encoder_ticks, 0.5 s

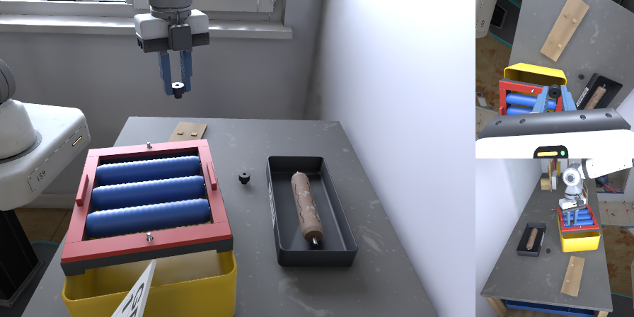R joints 5 10 103 1 67 -132, 521 -38 233, 0 1 -100, 80 60 0, 24. Torso joints 452. Camera 713 -589 482, -11 81 -58, 99 16 3
2104,2165,3221,2055,2808,546,24,452

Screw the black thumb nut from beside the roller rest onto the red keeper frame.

2216,2145,3288,2047,2764,149,0,452
